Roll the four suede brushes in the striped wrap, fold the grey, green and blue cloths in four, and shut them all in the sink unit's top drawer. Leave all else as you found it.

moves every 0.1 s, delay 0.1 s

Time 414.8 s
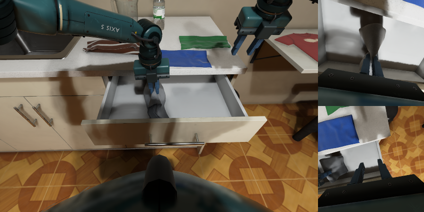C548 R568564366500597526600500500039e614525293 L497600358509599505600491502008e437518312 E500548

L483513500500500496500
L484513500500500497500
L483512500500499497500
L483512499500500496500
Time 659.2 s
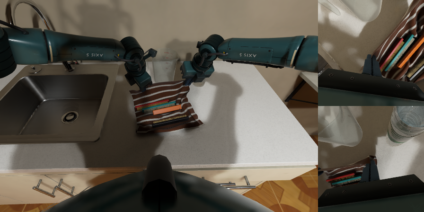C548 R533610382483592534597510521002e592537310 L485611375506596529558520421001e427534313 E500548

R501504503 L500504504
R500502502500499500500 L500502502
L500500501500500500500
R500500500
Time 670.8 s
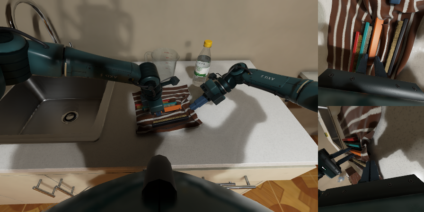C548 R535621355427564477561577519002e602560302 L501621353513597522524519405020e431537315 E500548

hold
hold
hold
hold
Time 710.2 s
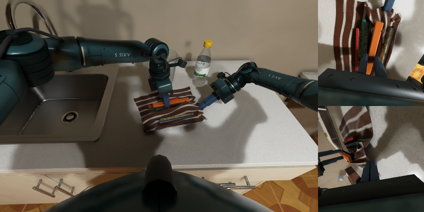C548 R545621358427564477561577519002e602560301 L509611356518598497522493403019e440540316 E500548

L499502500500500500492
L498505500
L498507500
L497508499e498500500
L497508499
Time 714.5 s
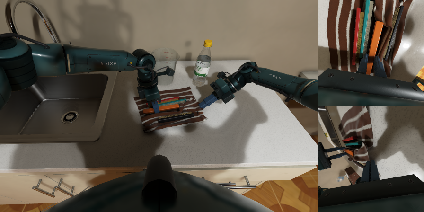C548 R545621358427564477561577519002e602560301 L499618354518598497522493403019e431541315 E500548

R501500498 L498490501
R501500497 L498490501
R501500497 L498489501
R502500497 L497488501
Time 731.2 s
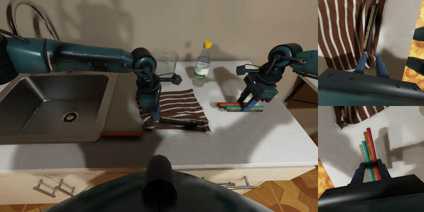C548 R586614351486599500499500600037e624542284 L504611341517598498488500401027e427538314 E500548

R514518497 L514507505
R509516498 L509506503
R503512499 L505504502
R500509500 L502503501
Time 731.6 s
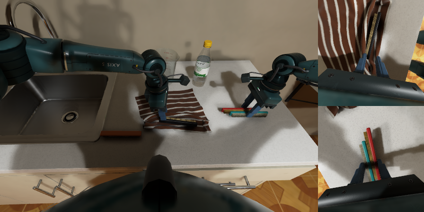C548 R589620350486599500499500600037e624545283 L507613342517598498488500401027e432538315 E500548

R500507500 L501502500
R500506500 L501501500
R500504500 L501501500
hold
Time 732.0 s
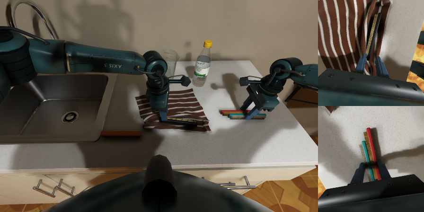C548 R589622350486599500499500600037e624545284 L508614342517598498488500401027e433538315 E500548

hold
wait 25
R500501500500501500505 L501500500500501500500
L502500500
L503500500500502500500
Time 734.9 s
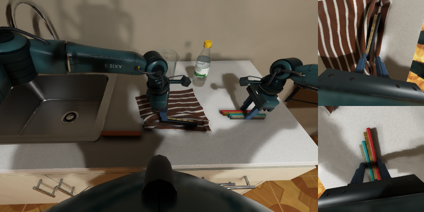C548 R589622350486599500500500600037e624545283 L508614342517598498488501401027e433539315 E500548

R500501500499500500510 L504500500500503500500
R500501500499500500504 L504500500
R500501500500500500508 L505500501500502500500
R500499500 L506500501
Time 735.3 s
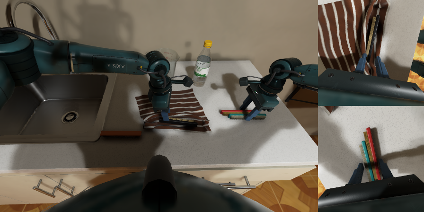C548 R589623350486599500500500600047e624546284 L510614342517598498484500401027e435539315 E500548

R501498500e500495501 L507500500500501500500
R502492500 L511500500
R504487500 L516500501
R509485500 L520500501
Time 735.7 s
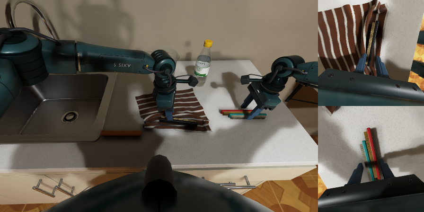C548 R590619350486599500500500600047e625543283 L515613342517598497483500401027e439539316 E500548

R513486500500500500495 L522501500
R522490500 L522502499
R531494500500500500495 L521503498
R537497501 L519503498
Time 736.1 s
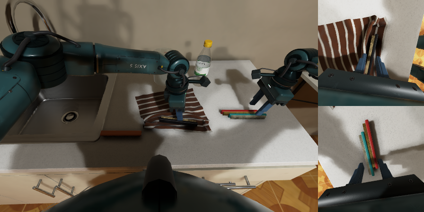C548 R602614350486599500500500600039e627542280 L526614342517598497483500401027e448541316 E500548

R539499501500500500495 L516504499
R531502501 L511505500
R521506501500500500495 L505506500
R513511500 L502507499
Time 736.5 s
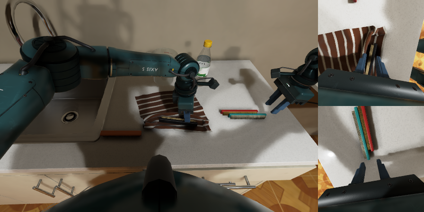C548 R613615351486599500500500600029e628543278 L530616342517599497483500401027e454543316 E500548

R507515500500500499495 L501507500
R503516500 L501507500
R500514500500500500495 L501506500
R498509501 L500504500
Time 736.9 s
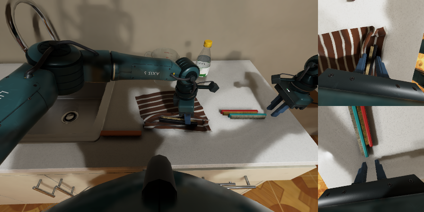C548 R615622351486599500500500600019e627545279 L530619342517598497483500401027e454545315 E500548

R497505500500500500495 L500503500
R494501500 L500502500
R492500500 L501502500
R490500500
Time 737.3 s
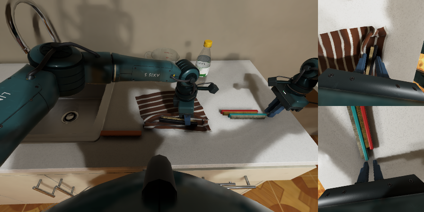C548 R612623351486599500500500600014e627545279 L530621342517598498483500401027e455545315 E500548

R488500500 L500502500
R488500501
R488500501500500500497 L500501500
R490500500
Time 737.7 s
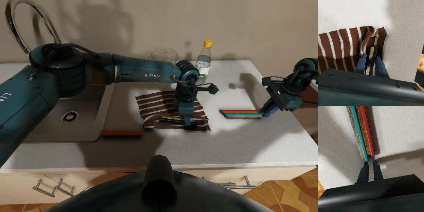C548 R608623351486599500500500600012e626545280 L530621342517598498483500401027e455546315 E500548

R493500500
R496500500
hold
hold
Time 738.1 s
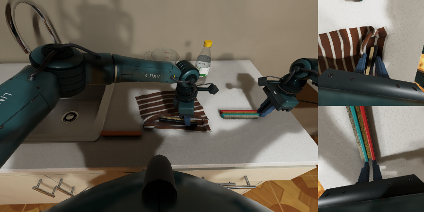C548 R605623351486599500500500600011e626545280 L530621342517598497483500401027e455546315 E500548

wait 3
L500501500500500500495
hold
L500500500500500500495
hold
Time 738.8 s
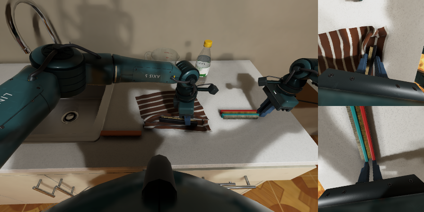C548 R605623351486599500500500600011e626545280 L530621342517598497483500401018e455546315 E500548

L500500500500500500495
L500500500
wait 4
R502499500 L500498500
R503498500 L501496499
R504497500 L501495499
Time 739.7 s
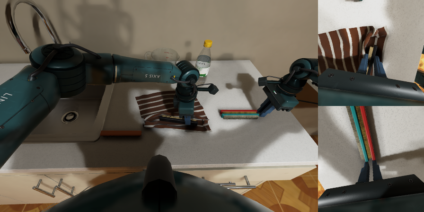C548 R606623351486599500500500600011e626545280 L530621342517598498483500401018e455545315 E500548

R504497500 L501494498
R502496500 L501493498
R501494500500500500504 L500492498
R500490500e501493499 L500491498
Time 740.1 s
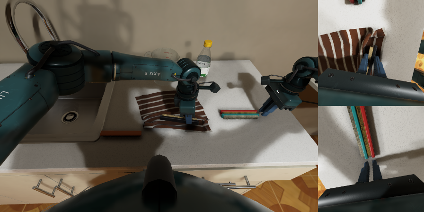C548 R607621351486599500500500600011e627545280 L531618341517598497483500401018e454544315 E500548

R499487500500500500503 L500490497
R499485501 L499490496
R499485501 L498490497
R498486501 L499491498
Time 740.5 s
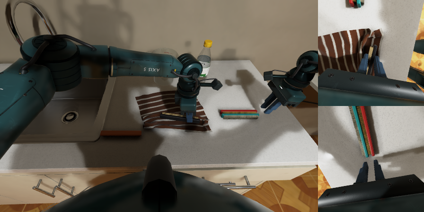C548 R607615351486599500500500600018e627542279 L531614340517598498483501401018e453541316 E500548

R498490501 L500493498
R499494501
R500498500500500500503
hold
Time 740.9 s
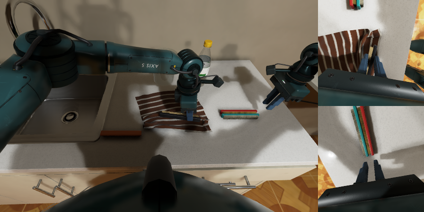C548 R606611351486599500500500600018e627541279 L530611339517598498483500401018e453540316 E500548

hold
hold
hold
R494498502500504501500 L492499497
R487495505501508502503 L483497495500499500500
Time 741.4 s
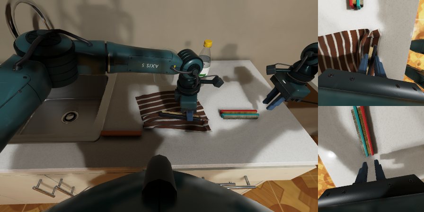C548 R605611352485599501504500600022e627541279 L528611338517598498483501401018e451539316 E500548

R481492507502511502500 L476496494500497500500
R478491508502514502500 L472496492499497500500e474490500
R476492509502515503500 L470497491499497500500
R475493510503516503500 L469497490500497500500
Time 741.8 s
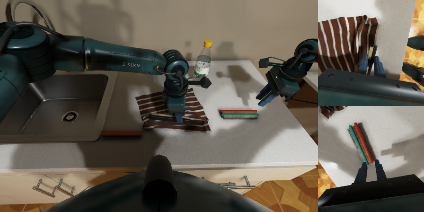C548 R596608355483598506522498597024e626540280 L517610335518598498488500401018e439536316 E500548

R474496511503516503500 L469499490500497501500
R473498512502516503503 L470499490500497501500
R472500513502516503500 L470500490499497500500
R470500514503517503500 L468501489499496500500
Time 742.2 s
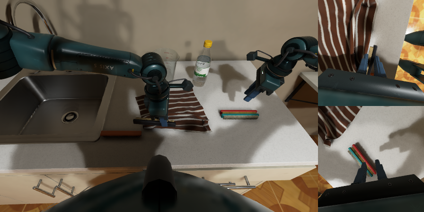C548 R582607361482597516549495587027e624540284 L502609330518598499493500400018e425534313 E500548

R469500515503517503500 L468502488500496500500
R468501516503518504500e488498517 L468502487500496501500
R468501516503518504500e486497517 L470503488500497501500
R468501517503518503503 L472504489500498500500
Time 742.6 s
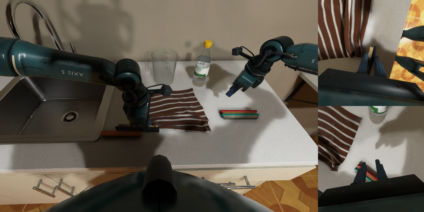C548 R568607368482595525571495570027e618540291 L488611324517598500498501400018e412532308 E500548

R469502517503518503500 L477503491499498500500
R469503517502518503500 L481504492
R470504517502518503500 L486506493
R470505517503518503500 L489507495500499500500
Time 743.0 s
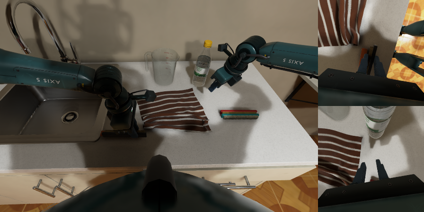C548 R556608375486594532586496551030e609540299 L481612321517598500500500400018e404533303 E500548

R469507517503518504500 L491509496e494501496
R471509517503517504503 L492511496
R476509515503515503500 L495511498
R481508512502512502500 L497511498
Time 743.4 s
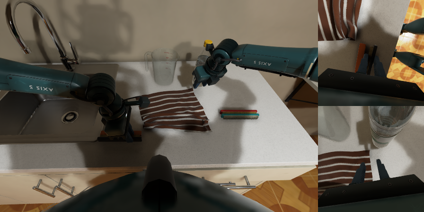C548 R542612383491591540597499525033e598543307 L478617319517598500501500400018e401535302 E500548

R487508508501508501500 L498509499
R493508506501506501500 L500507500
R496506505501504501500 L500506500
R497506504501503500500 L500506500
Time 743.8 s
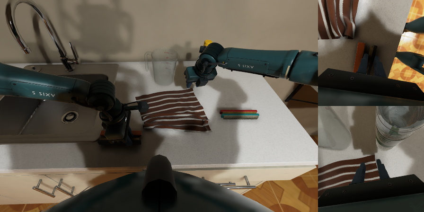C548 R539615385493591541599500517033e593545309 L477620319517598500501500400018e401537302 E500548

R497505503501502500500 L500505500
R498504502500502500500 L500504500
R499502501
hold
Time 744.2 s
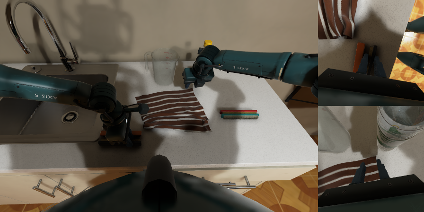C548 R538617386494591542599500514033e591546310 L477622319517599500501500400018e402538302 E500548

hold
L500500499500500500504
hold
L500501500500500500510
hold
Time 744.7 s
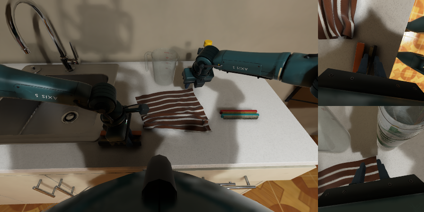C548 R538617386494591542599500514033e591546310 L477622319517599500501500400018e402538302 E500548

L500500500500500500506
hold
L500498499
L500491500
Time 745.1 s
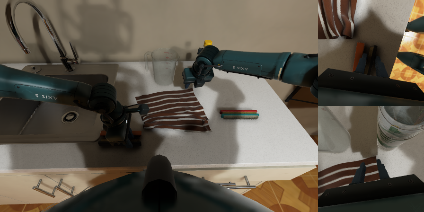C548 R538617386494591542599500514033e591546310 L477622319517599500501500400025e402537302 E500548

L500483501
L500481502
L500484502500500500503
L500488503500498500500
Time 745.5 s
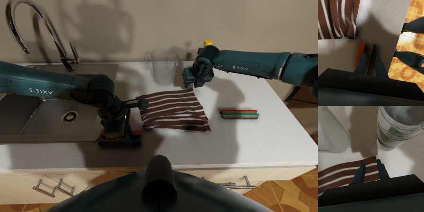C548 R538617386494591542599500514033e591546310 L477614319517599500501500400025e400534301 E500548

L501491505500496499500
L501493508501494499500
L501494510501491499500e501494500
L501495512501488499500
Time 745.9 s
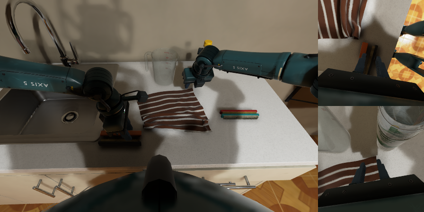C548 R538617386494591542599500514033e591546310 L478611322518598503508501400028e400532301 E500548

L501495513501487499500
L501495515502485499500
L501495516502484499503
L502496517502483498500
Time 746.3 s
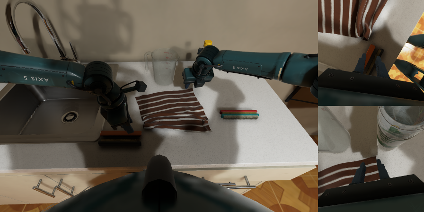C548 R538617386494591542599500514033e591546310 L478609328518598509530503405029e401531301 E500548

L502496517502482498500
L501497518502482498500
L501497519502481499500
L502498519502482499500
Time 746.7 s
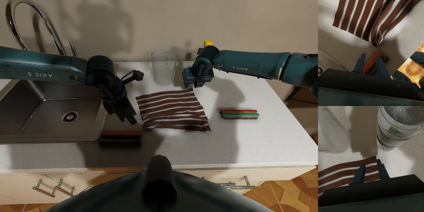C548 R538617386494591542599500514033e591546310 L478607336518597516555504417031e403531302 E500548

L501498518503483498500e508496504
Re500497500 L501499517502483498500e507497504
L501499518502484499500
L502500519502484499500
